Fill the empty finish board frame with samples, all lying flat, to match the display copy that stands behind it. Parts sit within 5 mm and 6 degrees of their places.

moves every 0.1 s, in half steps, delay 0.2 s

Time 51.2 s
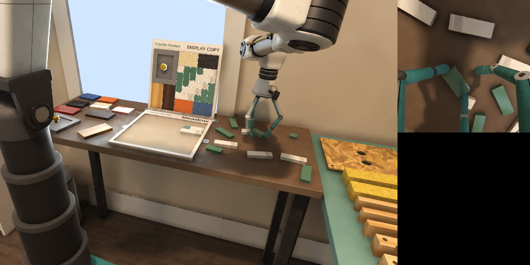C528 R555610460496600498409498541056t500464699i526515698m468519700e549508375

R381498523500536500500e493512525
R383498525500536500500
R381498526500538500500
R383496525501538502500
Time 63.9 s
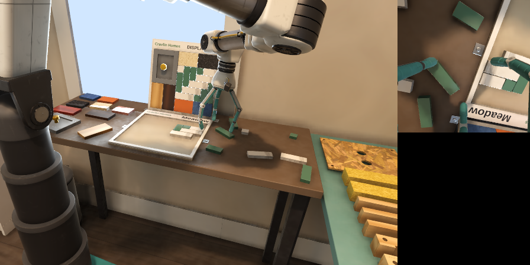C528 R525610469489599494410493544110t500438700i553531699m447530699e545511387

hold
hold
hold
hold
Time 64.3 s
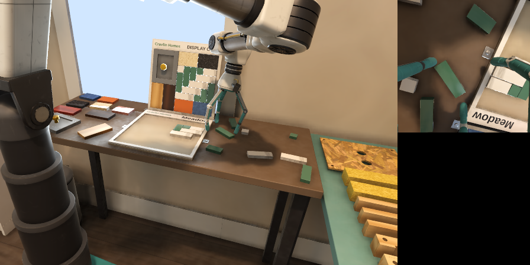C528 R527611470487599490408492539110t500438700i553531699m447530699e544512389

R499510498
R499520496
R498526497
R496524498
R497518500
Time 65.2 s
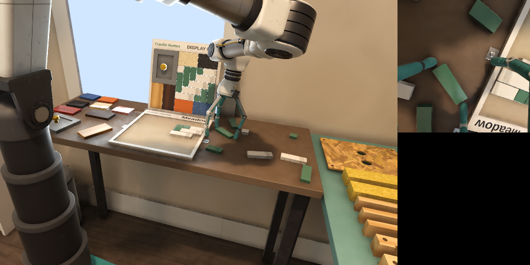C528 R527617469487599490408492539110t500438700i553531699m447530699e543514390

Rt500503500i497499500m503499500
Rt500508500i492496500m508496500
Rt500512500i489494500m511494500
Rt500503500i496497500m505497500
Rt500504500i495497500m505496500
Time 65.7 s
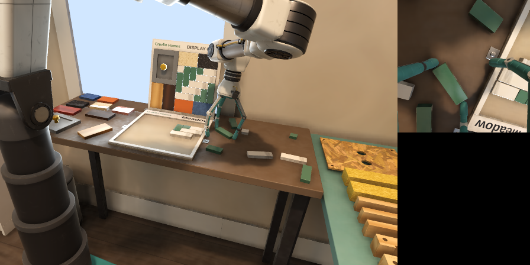C528 R527617469487599490408492539095t500446700i546527699m453527699e543514390

R499490498t500505500i496497500m507495500
R499482498
R494470499502504499500t500506500
R486464500502510499500m504494500
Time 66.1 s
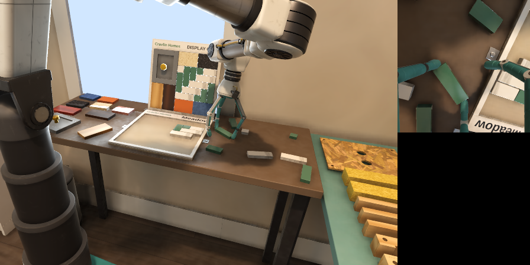C528 R527616469487599490408492539089t500447700i541523699m456528699e544514389

R471464501502520499500i499500500m504493500
R452472502500530500500
R427482505499538498500
R407492508499542498500e494508509
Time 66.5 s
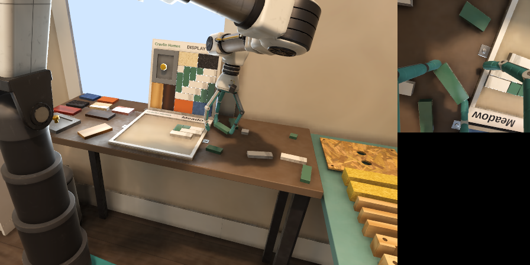C528 R523610470487599492413492549088t500447700i540523699m455528699e545512388

R392496511502542499500
R387496510502542499500
R384498509501544502500
R384498509501544502500
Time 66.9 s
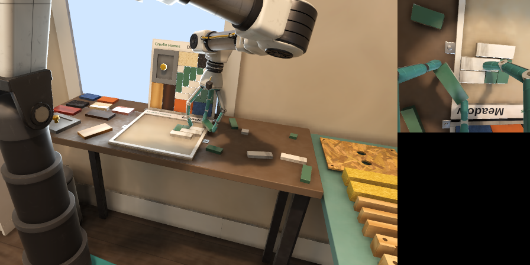C528 R505609472486599496429493570088t500447700i540523699m455528699e543515390

R387498510501544502500
R394496510501542502500
R409496506500542503500
R426498506500542503500e484520516
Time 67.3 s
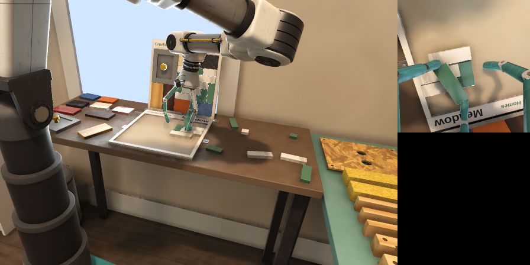C528 R485609474485599500451492587088t500447700i540523699m455528699e539521395

R448502503501538502500
R464506501501530502500
R482504498501518502500
hold
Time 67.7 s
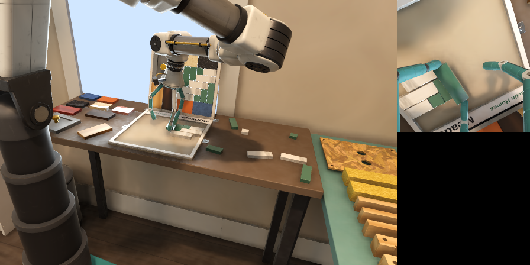C528 R474610475485599504473492596088t500447700i540523699m455528699e536525398

hold
R497498500
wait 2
R497502500
R496508501500502500500
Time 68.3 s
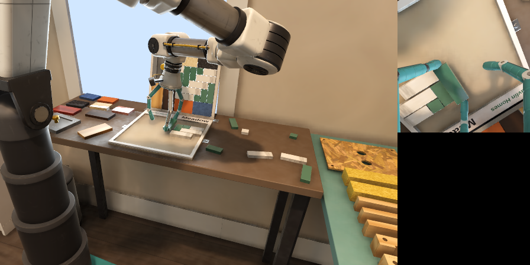C528 R473611476484599505476491597088t500447700i540523699m455528699e536525397

R494516499m504492500
R496520498
R500518497
R503514498t500504500m504495500
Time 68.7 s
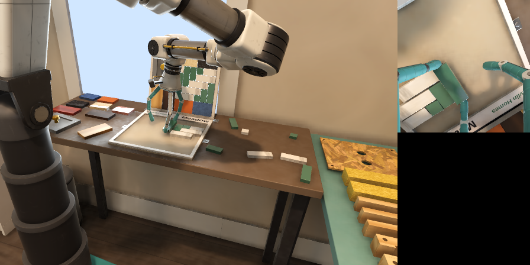C528 R473613476484599505477492597089t500447700i540523699m454527700e535527397

Rt500501500m502499500
Rt500499500i501500500m500501500
R499500498t500499500i501501500m499501500
Rt500498500i502501500m498500500
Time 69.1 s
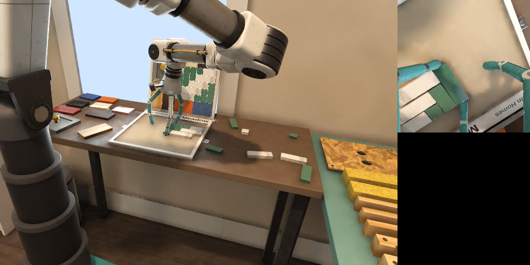C528 R474615476484599505477491597090t500446700i540523699m453528700e535527397

Rt500497500i503502500m497501500
Rt500494500i506503500m495502500
Rt500494500i508505500m495502500
Rt500494500m495502500
Rm496501500
Rt500497500
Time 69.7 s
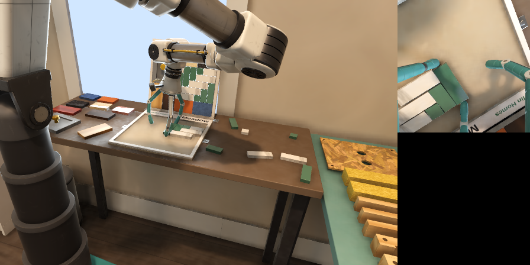C528 R474615476484599505477492597102t500442700i548528699m450530700e535527397

Rt500501500i498498500m502498500
Rt500505500i494496500m506496500
hold
Rt500506500m506496500
Rt500503500i501500500m503498500
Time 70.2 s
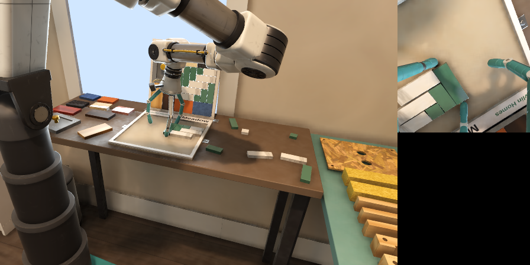C528 R474615475484599505477492597098t500442700i546526699m451528699e535527397

Rt500501500i502501500m501499500
R497498500t500502500i499500500
R497490500i499500500
R499482498
R503470498502498499500t500501500
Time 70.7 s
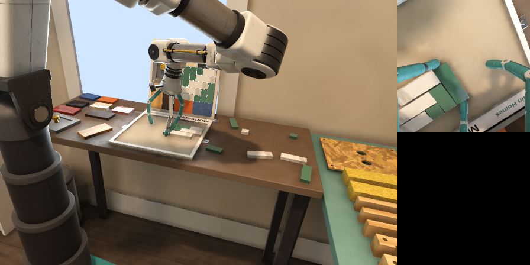C528 R474615475484599505477492597094t500445699i544525699m453527699e535527397

R511462495502494499500
R525460487504488495500t500501500m500499500
R544464479505482494500t500499500i501500500m499500500
R568476468505478494500t500498500i502501500m499501500
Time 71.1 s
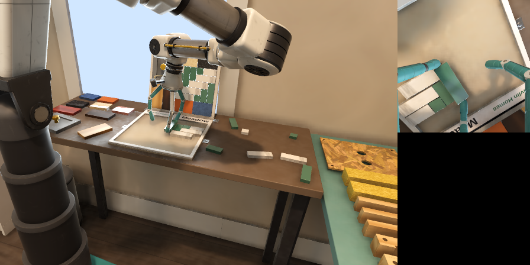C528 R476609475485599505473491596094t500445699i544525699m453527699e537524395

R589486463505476494500t500497500m498501500
R602494457505476494500t500494500i508505500m495503500
R608496455507476493500i508505500m494503500e536452420
R609496454507476493500
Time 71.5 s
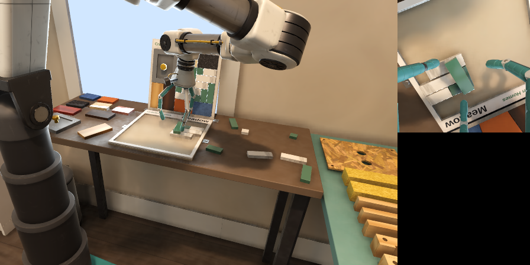C528 R491607469488599507459488591100t500442700i547527700m451529700e543518385

R609496454507476493500m498501500
R609498454506476491500
R611498452506476491500
R612496454506476491500
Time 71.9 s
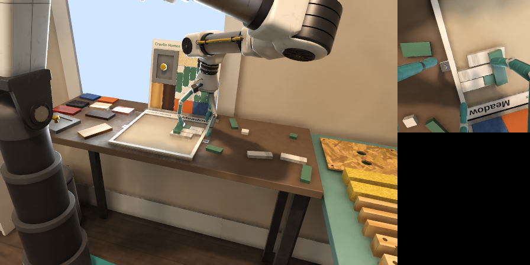C528 R512606460491599510445487583110t500439700i553531699m447531700e549510370

R612496454504476492500
R611498452504476492500
R609500454504476492500
R605500454505476489500
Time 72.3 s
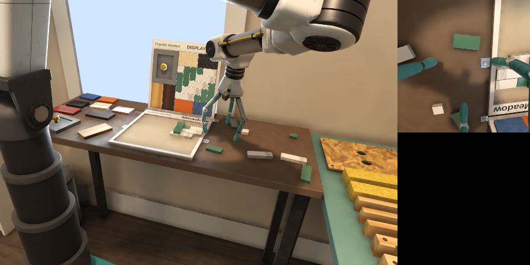C528 R533606452494599512433487573110t500439700i553531699m447531700e550503358

R597500457505476489500
R583510465505476489500
R568518471503476490500
R546520479504478492500
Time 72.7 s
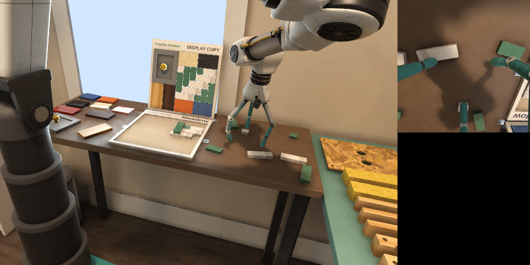C528 R552607445498599515422489561110t500439700i553531699m447531700e551498350

R527514486503484493500
R511506492
R502502496500496497500
hold
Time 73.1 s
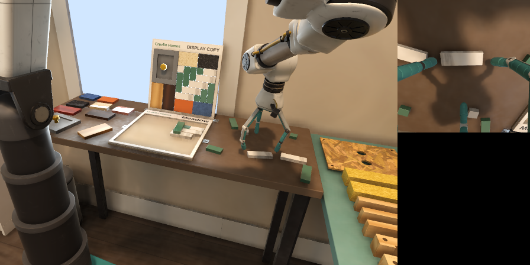C528 R559611442500599516415491552110t500439700i553531699m447531700e550498348

hold
hold
R497508500
R498520501
R498526501
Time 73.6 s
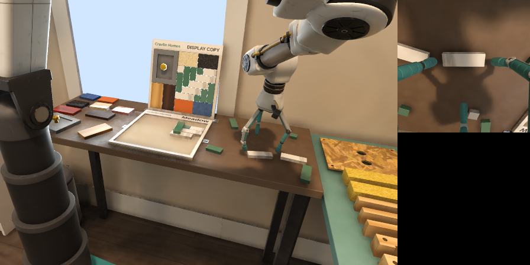C528 R559611442500599516415492551110t500439700i553531699m447531700e550498348

R498524501
R496516501
R497510500
R497504500
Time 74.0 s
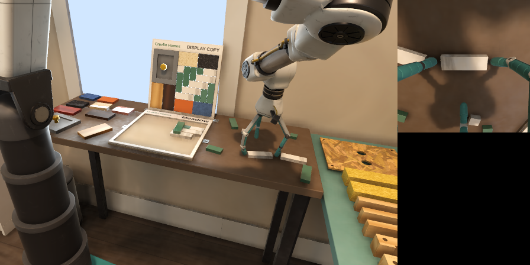C528 R559616442500599516415492551110t500439700i553531699m447531700e550500350

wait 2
Rt500503500i497498500m502499500
Rt500508500i492495500m507496500
Rt500512500i489493500m510494500
Rt500503500i497498500m503498500
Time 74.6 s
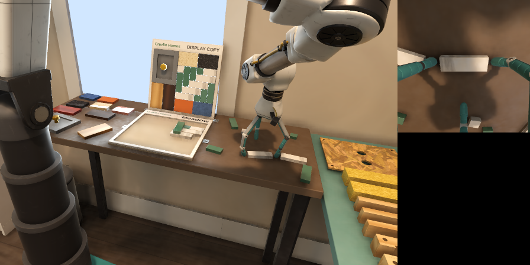C528 R559617442500599516415492551108t500440699i553531699m448530700e550501350

R497498500t500504500i495497500m505497500
R497490500
R496482498t500506500i493496500m505497500
R493470500t500506500i494495500m504498500
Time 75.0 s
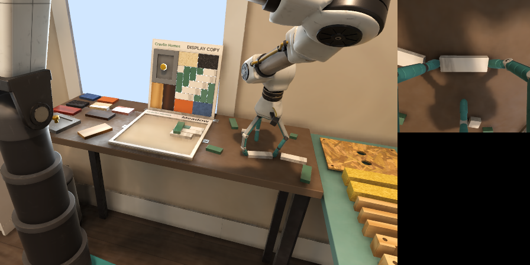C528 R559617442500599516415492551094t500446699i547528699m455526700e550501350

R487464502500502500500
R470464507500504500500i495493500
R450472513500506500500
R427482518500508500500e502500513
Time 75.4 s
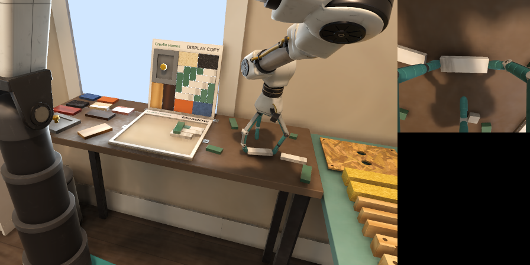C528 R558612443500599516415492552089t500448700i545528699m460523700e550499349

R407490525500510500500
R392494528500510500500
R384498531500508500500
R382498531500508500500
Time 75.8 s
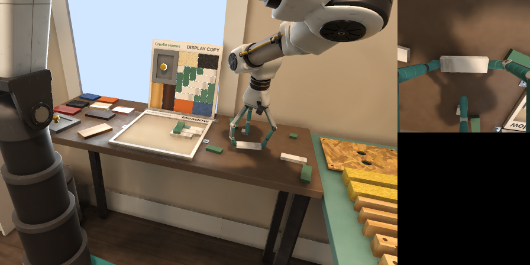C528 R545609447501599516418492556088t500448700i545528699m460523700e551500352

R382498531500508500500
R382496531500510500500
R382498531500510500500
R382496531500508500500
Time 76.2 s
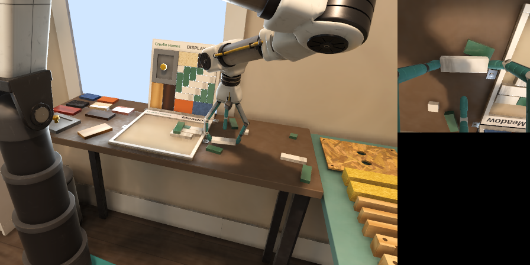C528 R524610452502599516421492561088t500448700i545528699m460523700e550507361

R382498531500508500500
R386498530500508500500i496492500e479544567
R394498527500510500500e476542566
R409496524500510500500e476536559
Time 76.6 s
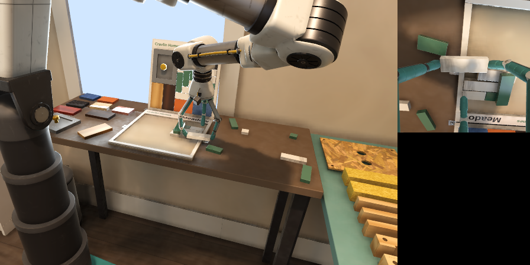C528 R503610458503599516425492565088t500448700i545528699m460523700e546517373

R424498518500508500500e477532546
R445500512500508500500e482524533
R463504507e487518519
R481504504501504502500e495508506
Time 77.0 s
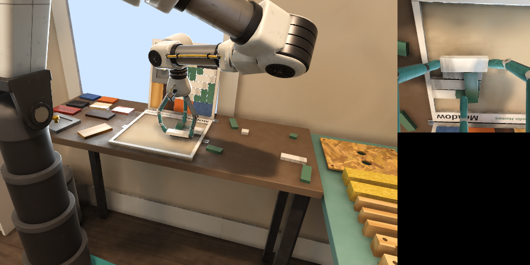C528 R487610463504599516429492570089t500448700i547527700m460523700e541523384

hold
hold
Ri494494500
hold
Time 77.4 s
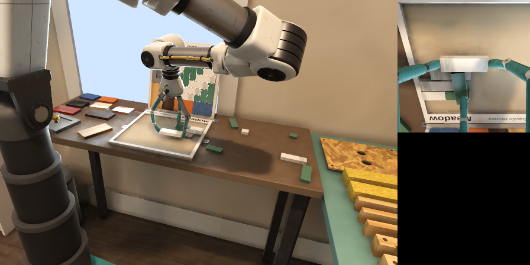C528 R484611463504599516430492571089t500448700i547527700m460523700e540525385

R497498500
R497502500
R498508501500502500500
R498516501
R498520501
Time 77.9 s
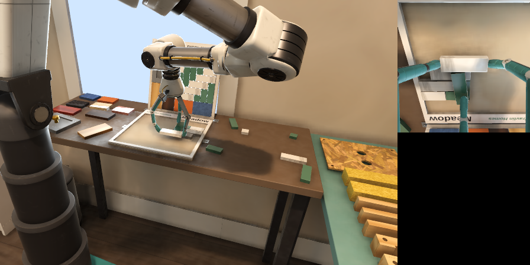C528 R484611464504599516430492571089t500448700i546527700m460523700e540525385

R498518501
R498518501499500498500t500504500i495495500
R500518503t500501500i498499500
Rt500499500i500501500
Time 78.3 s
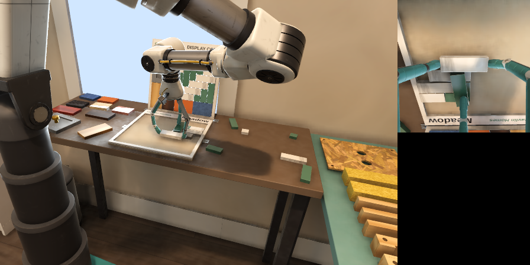C528 R484613464505598518431491572088t500447700i547527700m461522698e540526385

Rt500499500i501501500m498502502
Rt500499500i502501500m496503502
Rt500498500i502501500m495504502
Rt500496500i504502500m491507503
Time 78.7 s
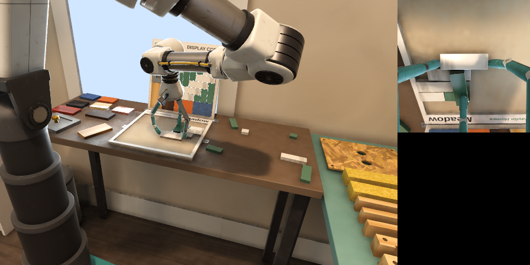C528 R484613465506598519431490572089t500446700i548528700m462521697e539527385

Ri502501500m485510503
Rt500499500m485510503
Ri499499500m486509503
hold
